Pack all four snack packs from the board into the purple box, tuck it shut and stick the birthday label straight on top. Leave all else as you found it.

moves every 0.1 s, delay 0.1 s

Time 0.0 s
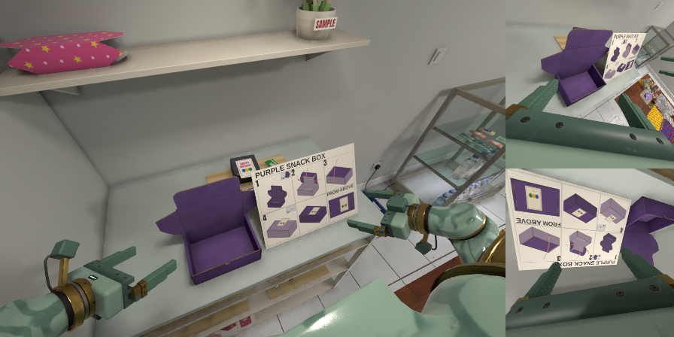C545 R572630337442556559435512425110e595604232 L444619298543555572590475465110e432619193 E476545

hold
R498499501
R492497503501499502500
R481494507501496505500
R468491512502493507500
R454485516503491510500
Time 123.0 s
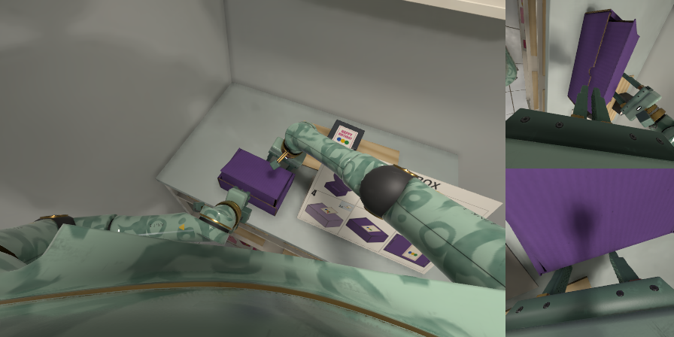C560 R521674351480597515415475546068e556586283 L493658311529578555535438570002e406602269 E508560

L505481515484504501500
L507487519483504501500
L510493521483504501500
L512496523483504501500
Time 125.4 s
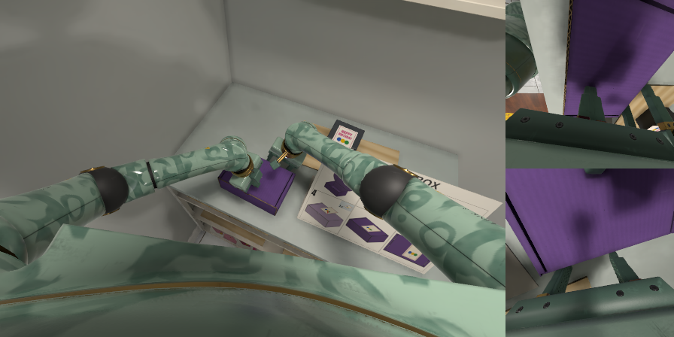C560 R521674351480597516415475546068e556586284 L502670328532595505548480585000e425597290 E508560

R507484501501501502500 L500483500
R513470502502502504492 L498465501
R513462500 L491456507
R509459498501500502488e537491499 L482458513
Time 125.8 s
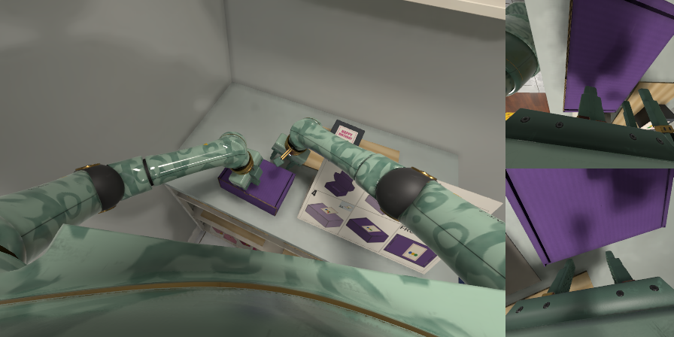C560 R524668352477596517416472547057e566587282 L502663328532595505548480586000e422595291 E508560

R503458497 L474463519
R500457498500500501489 L469467522
R499457498 L468469524
R499460497 L471471521
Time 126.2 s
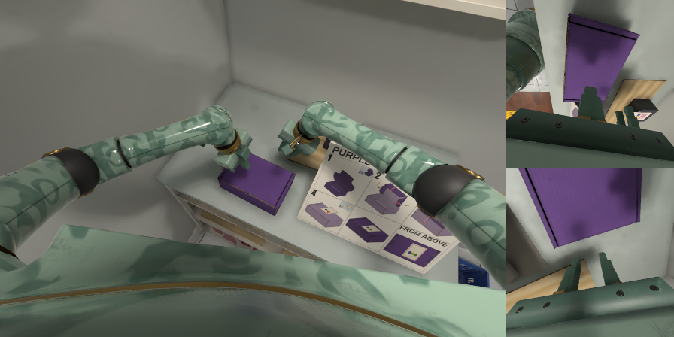C560 R526651351476595519417470547034e580583282 L492647335532595505548480586000e412587295 E508560

R500475498 L482482513500501500500
R500490499
L500499500
hold
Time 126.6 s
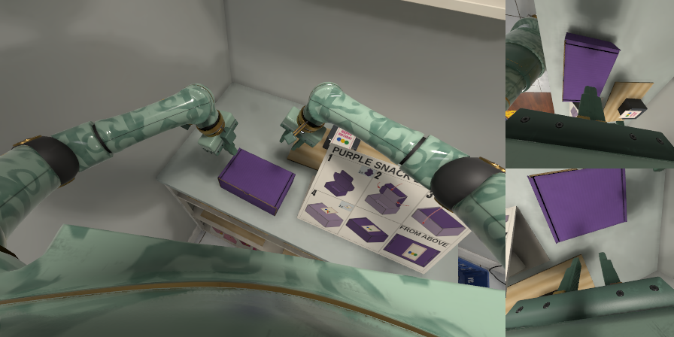C560 R526640350475595519417469547034e584580283 L484640342532595505548479585000e407582297 E508560

hold
hold
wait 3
E492498
E468491
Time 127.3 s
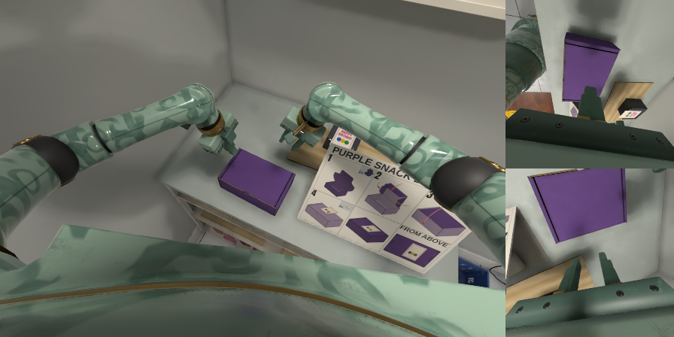C560 R525640350475595518417469547034e583579283 L484639341532595505548480585000e407582297 E508560

E436482
E410474
E401471
E415475
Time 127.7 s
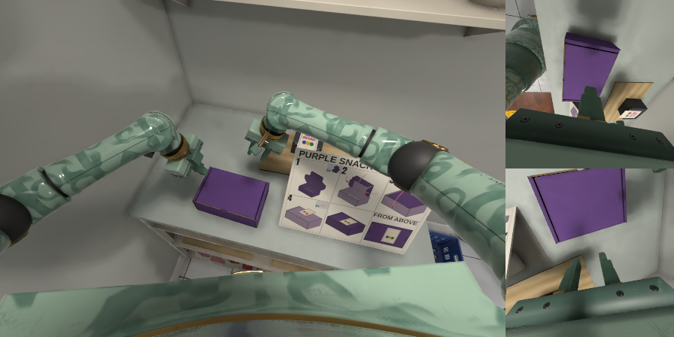C556 R494641352471595511408469524034e567581303 L456641333530595513525480595000e393584270 E493556

E445484
L500499499
hold
hold
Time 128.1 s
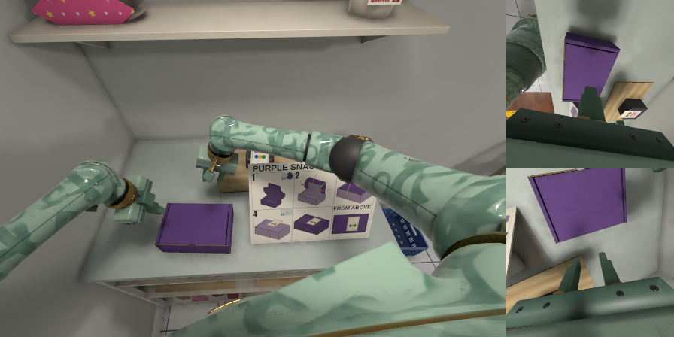C552 R464643347469595504405469501034e547583316 L432642320526595519501480598000e386585244 E479552

hold
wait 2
B500500502
B498497512
B495492529
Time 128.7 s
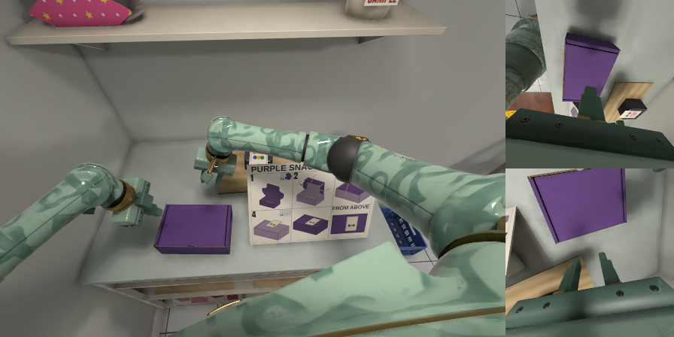C552 R464643347469595504405469501034e547583316 L432642319526595520501480598000e386585243 E479551

B493487546
B492484557
B491483561
L500500500 B492485557
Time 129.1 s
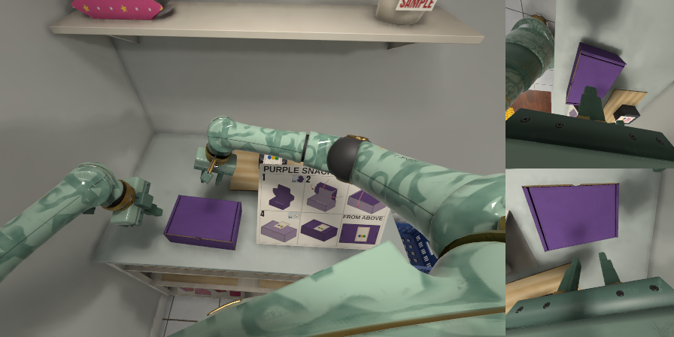C552 R463643347469595504405469501034e548583316 L432642319525595520501480598000e385585246 E479551

B494488546
B496493528
hold
hold
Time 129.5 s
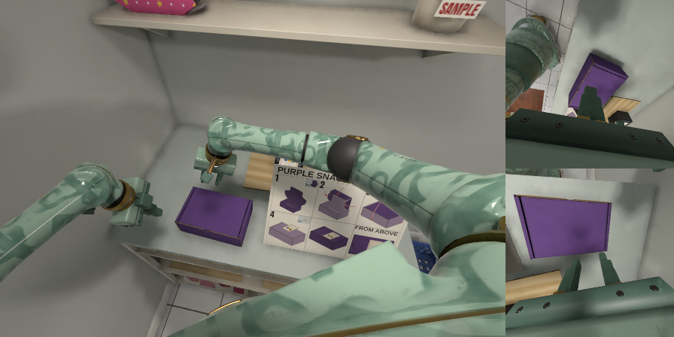C552 R463643347469595504405469501034e547583317 L431642319526595520501479598000e385585243 E479551

hold
R500501500 L500501500
R501507499e500509499 L501507499e498505501
R500516499e500519499 L501516499e497513501
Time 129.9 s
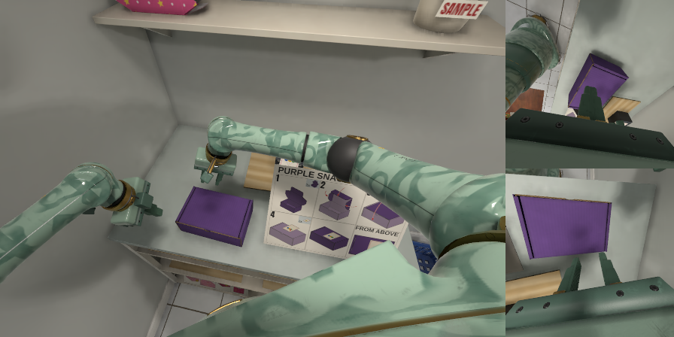C552 R463643347469595504405469501034e547582316 L432643319526595520501479598000e386585243 E479551

R500524499e500525499 L500523499e497519501
R500527500e499525499 L499527500e498521501
R500524500e500524500 L500524500e498520501
R500520500e500523501 L500521500e498519502
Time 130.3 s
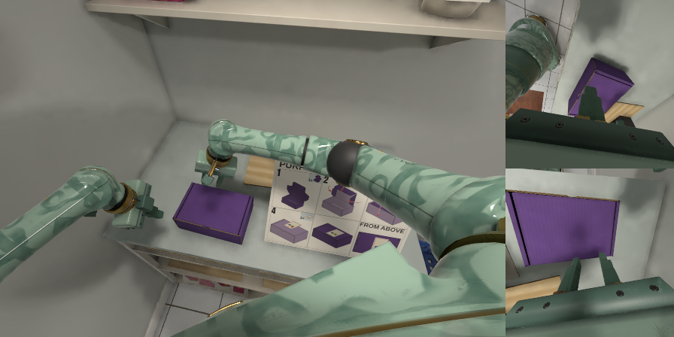C552 R464645346470595504405470501034e547583315 L432645318526595519501480598000e385583242 E479551

R501519500e501522501 L500519499e497519501
R501519500e501522502 L500519499e497518501
R500514500e501519503 L500514500e496516502
Re501513503 Le496510502
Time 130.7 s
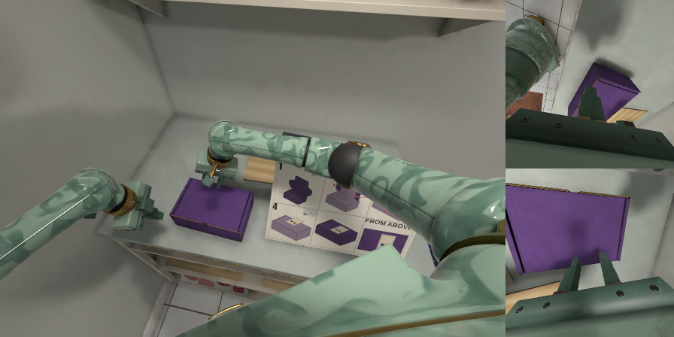C552 R464644345469595504405469501034e548584314 L432644317525595520501479598000e384583242 E479551

hold
hold
hold
hold
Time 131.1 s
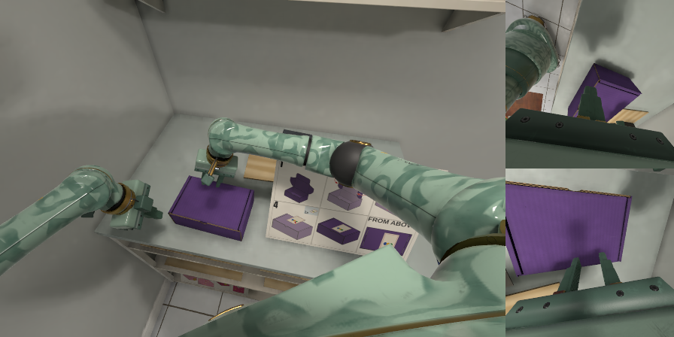C552 R464642345469595504405469501034e548584315 L432642317525595520501479598000e383582242 E479551

hold
R504500505501502499500
R514499519504509496500e505492506
R528496540509518494500e510483512
R544491560514527492500e516474516
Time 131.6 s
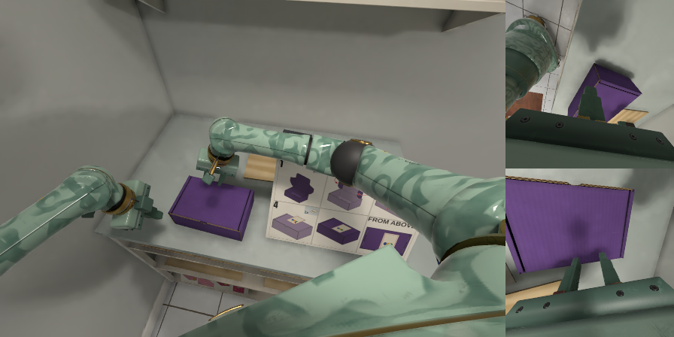C552 R467643348472596508404472505034e549583316 L432642317526595520501479598000e384582242 E479551

R556483572518533493500e520469517
R564475576521536495500e522466516
R566469573522535498500e523467513
R560468561521530501500e520471510
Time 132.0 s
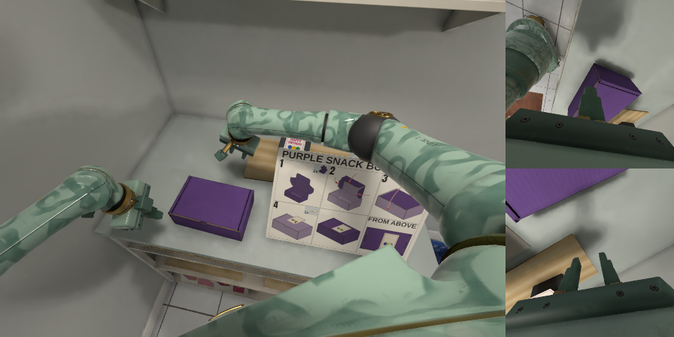C552 R489636376492592539413474541034e557571322 L432642317525595520501479598000e384582242 E479551

R545474543516521501500e514478506
R527483524510512501500e508487503
R511493508504505500500
R502498501
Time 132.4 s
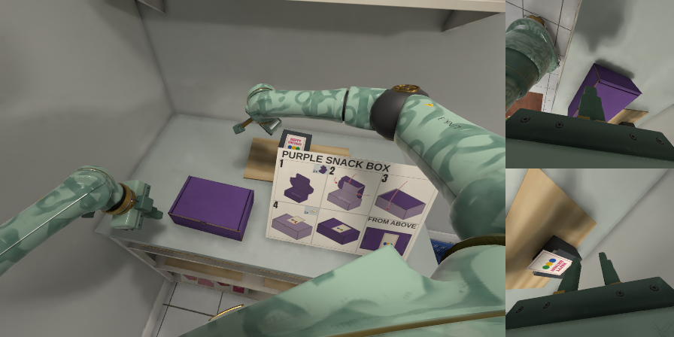C552 R509626395506580559430461560034e563561325 L432642317525595520501479598000e384582242 E479551

hold
hold
hold
hold
R500500499500501501500
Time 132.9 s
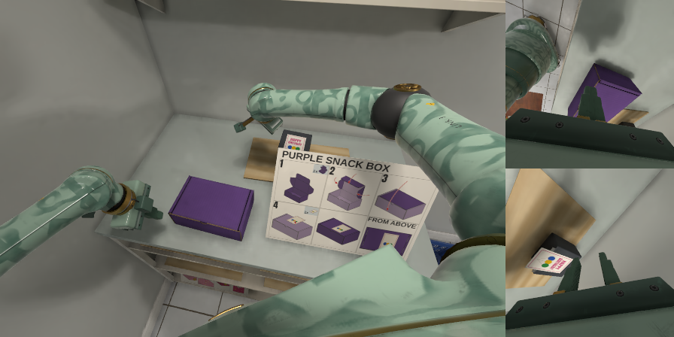C552 R509625396507580560431461561034e564561325 L432642317525595520501479598000e384583242 E479551

R502502497500504503500e502497501
R506505494499509507500e505492502
R511508491498515512500e509487502
R518511488496522515500e511481502
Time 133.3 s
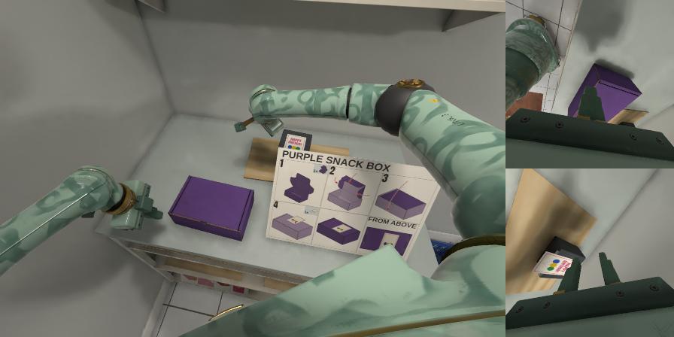C552 R511627394507581559440457567034e565560326 L432642317526595520501480598000e384582242 E479551

R525515485495528517500e511480502
R533517483495532517500e514479501
R537517482494534516500e514479500
R539516482494534515500e512479500
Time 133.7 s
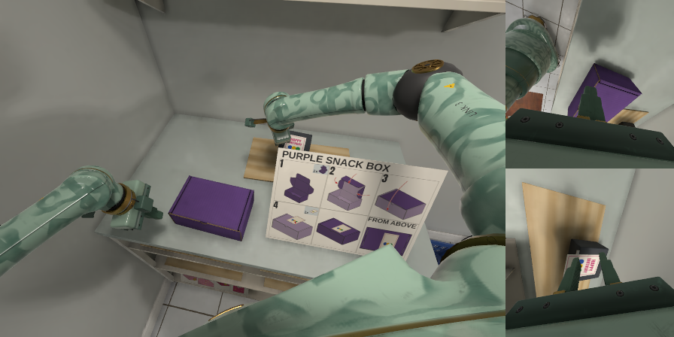C552 R522634388509586550483452586034e570552326 L432642317526595520501479598000e384582242 E479551

R535512484496530512500e511483499
R528509487497524508500e508489499
R517505492498514504500e505494499
R507501496498506502500
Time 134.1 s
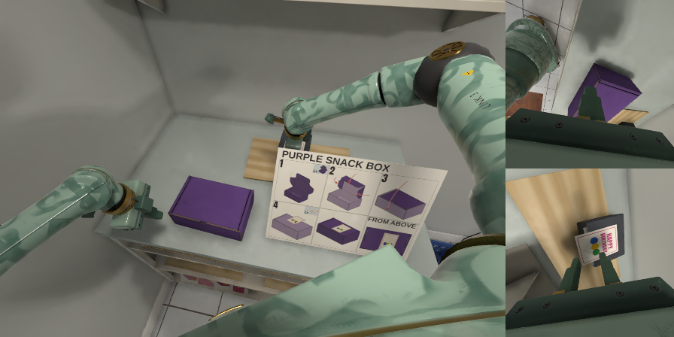C552 R535639382513590541526457586034e574545326 L432642317525595520501479598000e384582242 E479551

R501499499
R500499500500500500500
R500500499
hold
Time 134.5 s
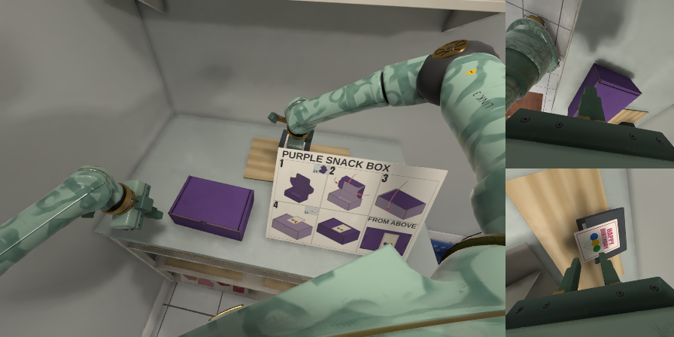C552 R536639381513591540529458586034e575544326 L432642317525595520501479598000e384582242 E479551

L502499503499499499500
L506497511498497497500
L512494523496495495500e511493525
L519489533494492493500e517487537
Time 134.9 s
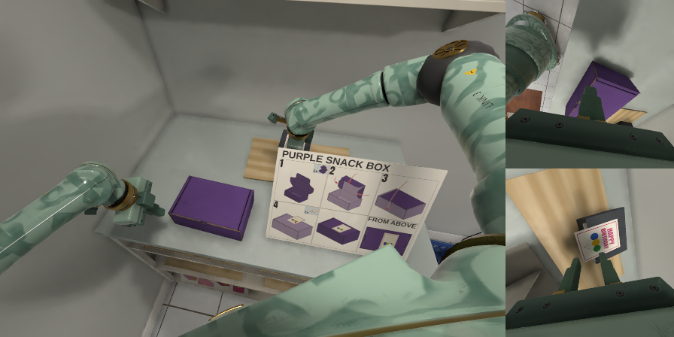C552 R536639381513591540528458586034e575544326 L434642320528594518497482598000e385582244 E479551

L524483540493490492500e523482543
L527476543492489492500e528478544
L526472542493489493500e529475542
L524471537495490494500e528476535
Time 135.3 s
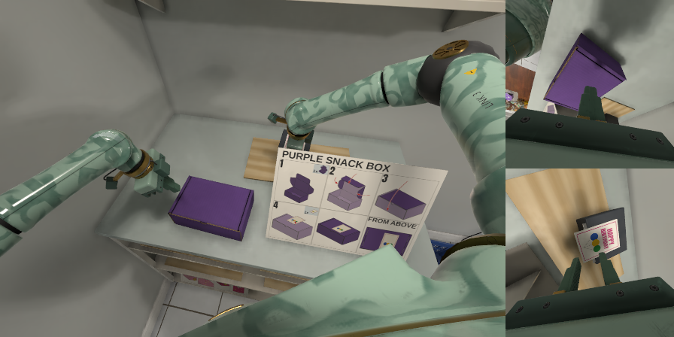C552 R536639381513591540528458586034e575544326 L445634337536592512482494598000e394575261 E479551

L519474529497492495500e523479526
L512481518498495497500e515485516
L506491508
hold
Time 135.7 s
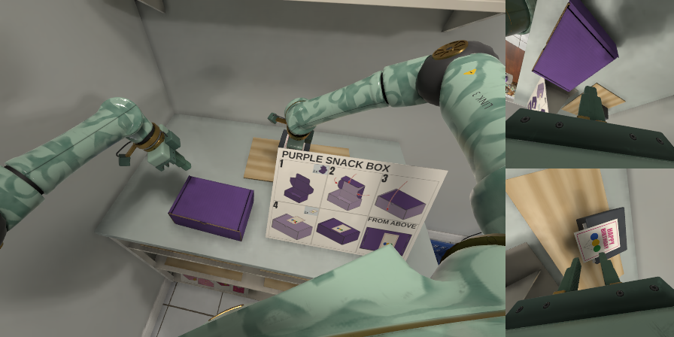C552 R536639381513591540528458586034e575544326 L452624348540591511472501596000e404567273 E479551

L500499500
hold
R500500500500500500515 L500499500500499500500
R500507504
R501519509500500500519e495520499 L500500499
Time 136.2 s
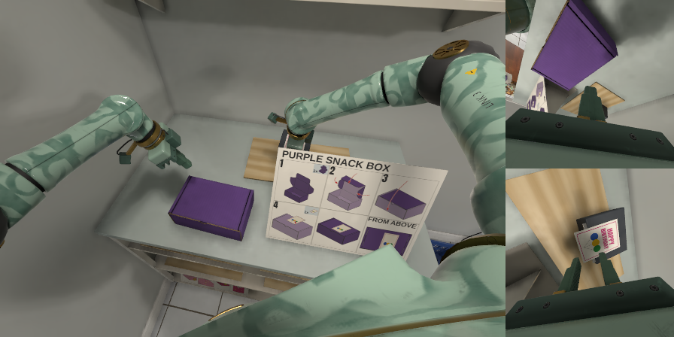C552 R536639381513591540528458586046e575545326 L452624348540591512472500596000e405566273 E479551

R501527512500499500500
R502529513
R501525513
R502518510
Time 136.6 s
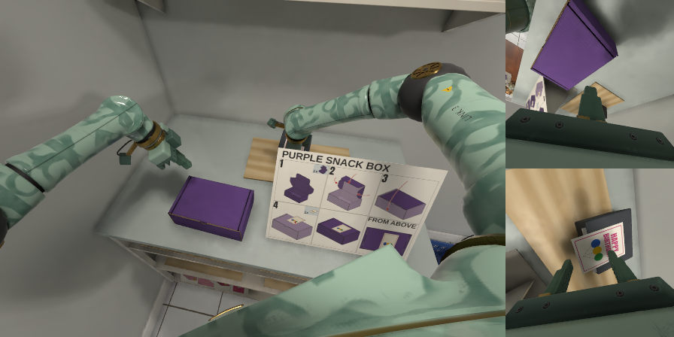C552 R537649386513591540528458587065e571554326 L452624348540591512471500596000e405566273 E479551

R502510506
hold
R502498502
R502494505
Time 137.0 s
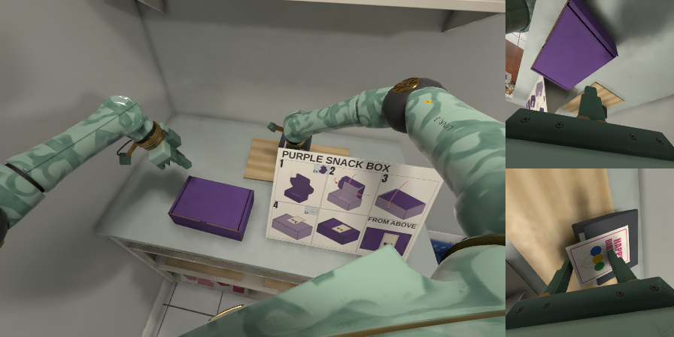C552 R537654389513591540528458586065e568558325 L452624348540591512471500596000e405566273 E479551

R502491505
R501490503
R501490503
R501491503
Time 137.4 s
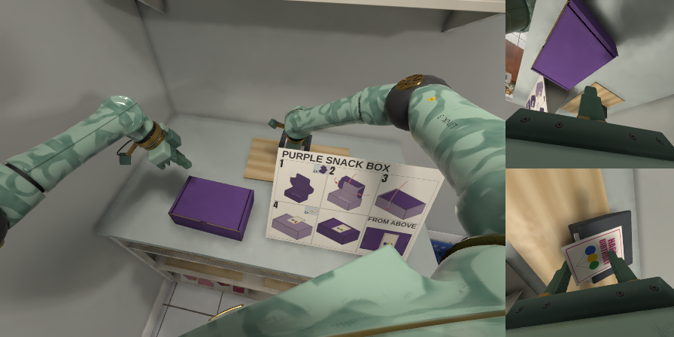C552 R538651391513591540527458586065e569557326 L452624348540591512471500596000e405566273 E479551

R501492502
hold
hold
hold
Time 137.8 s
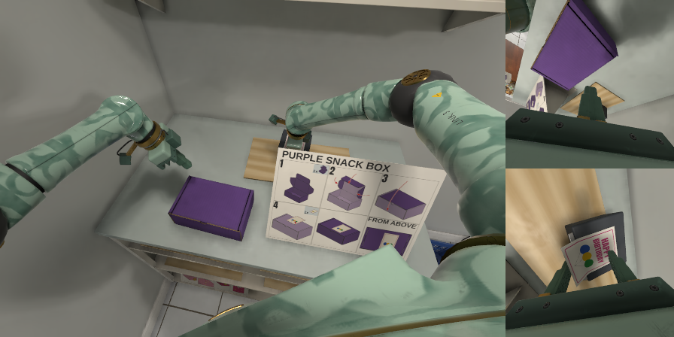C552 R538648392513591540528458586065e569555326 L452624348540591512471500596000e405566273 E479551

R499499498
R499499497500500500487
R499498496
R500498496500500499475
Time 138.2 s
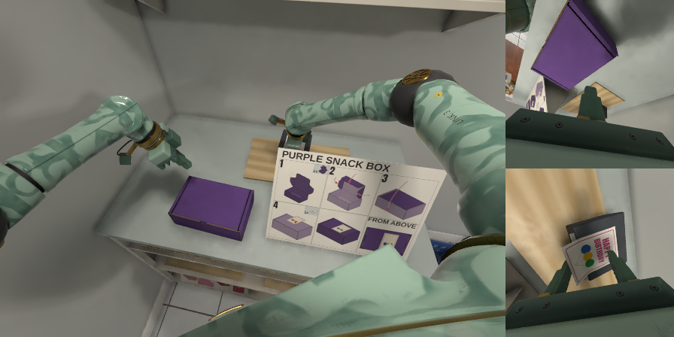C552 R538648391513591540528458586061e570555326 L452624348540591512471500596000e405566273 E479551

R500499496
R499499497500500500483
R499498496
R499498495
